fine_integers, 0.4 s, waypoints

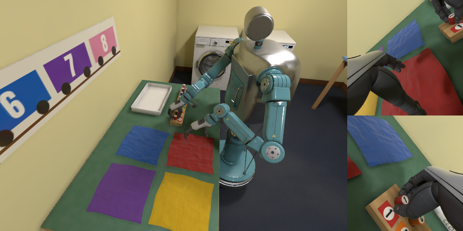R 509 35 46, 1 -1 -100, 100 0 1, 20, tips 15 27 125, 22 62 126, 4 62 126. L 402 243 83, 0 0 -100, -100 0 0, 96, tips 15 12 123, 21 -106 124, 4 -106 125. Base. Camera 576 897 818, -5 -75 -66, -100 6 1
50909,3453,4558,22177,22136,15,2042,1527,2676,12458,2158,6222,12582,416,6214,12593,40224,24252,8294,22214,-22214,0,9600,1517,1194,12311,2121,-10563,12425,410,-10616,12530,0,0,0

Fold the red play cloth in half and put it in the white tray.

50908,3459,4564,22177,22138,15,3908,1522,2024,12462,2158,7371,12585,416,7364,12596,40224,24253,8294,22214,-22215,0,9600,1516,1194,12311,2121,-10561,12426,410,-10615,12531,8,0,0
